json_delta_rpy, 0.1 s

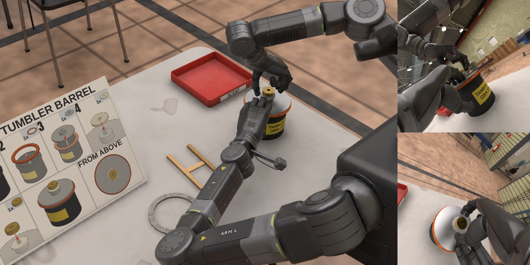R 543 -140 143, 0 0 -100, -37 -93 0, 51, tips 14 14 124, 24 79 125, 6 80 125, -10 41 64, -22 39 57. L 502 -83 85, 40 -69 -60, -29 53 -80, 60, tips 15 -9 125, 21 -84 126, 4 -85 125, -12 -85 122, -27 -87 109. Base. Camera -256 828 1062, 56 -50 -66, -66 -75 1

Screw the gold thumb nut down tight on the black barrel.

{"right": {"position": {"x": 0.4, "y": 0.1, "z": 9.2}, "rotation": {"roll": 0.0, "pitch": 0.0, "yaw": 0.2}, "grip": 0.63}, "left": {"position": {"x": 0.2, "y": 0.3, "z": 6.1}, "grip": 0.45}}
